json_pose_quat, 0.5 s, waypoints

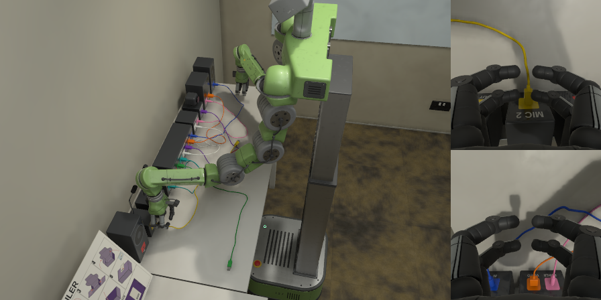R 357 -520 925, 0 0 -100, -1 100 0, 14, tips 19 -15 131, 18 15 131, -18 15 131, -18 -15 131. L 483 399 916, -14 5 -99, 1 100 5, 14, tips 19 15 131, 18 -15 130, -18 -15 131, -18 15 131. Base. Camera -32 1261 2249, 20 -69 -70, -97 -24 -4
{"right": {"position": [0.357, -0.520, 0.925], "rotation": [0.001, -0.004, 1.000, -0.002], "gripper": 0.014, "thumb": [0.019, -0.015, 0.131], "index": [0.018, 0.015, 0.131], "middle": [-0.018, 0.015, 0.131], "ring": [-0.018, -0.015, 0.131]}, "left": {"position": [0.483, 0.399, 0.916], "rotation": [0.068, -0.005, -0.997, -0.025], "gripper": 0.014, "thumb": [0.019, 0.015, 0.131], "index": [0.018, -0.015, 0.130], "middle": [-0.018, -0.015, 0.131], "ring": [-0.018, 0.015, 0.131]}, "base": [0.000, 0.000, 0.000]}

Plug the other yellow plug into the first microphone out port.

{"right": {"position": [0.356, -0.521, 0.925], "rotation": [0.002, -0.004, 1.000, -0.002], "gripper": 0.015, "thumb": [0.019, -0.015, 0.130], "index": [0.018, 0.015, 0.130], "middle": [-0.018, 0.015, 0.130], "ring": [-0.018, -0.015, 0.130]}, "left": {"position": [0.426, 0.230, 0.930], "rotation": [0.046, -0.300, -0.952, -0.031], "index": [0.018, -0.015, 0.131], "middle": [-0.018, -0.016, 0.131]}, "base": [0.000, 0.000, 0.001]}
